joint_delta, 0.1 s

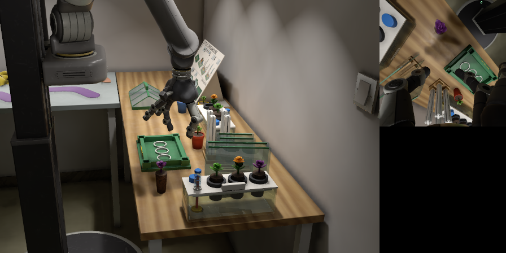R joints 70 37 42 131 -59 36 -127, 387 -206 190, -1 2 -100, -63 77 3, 60, tips 0 -43 176, 30 124 157, 0 41 178, -30 125 157. Torso joints 899. Base. Camera 132 -1495 734, 20 90 -38, 98 -21 2

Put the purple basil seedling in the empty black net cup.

R555519480496493497435501t500500501i500499501m500501500r500500500 B500500500
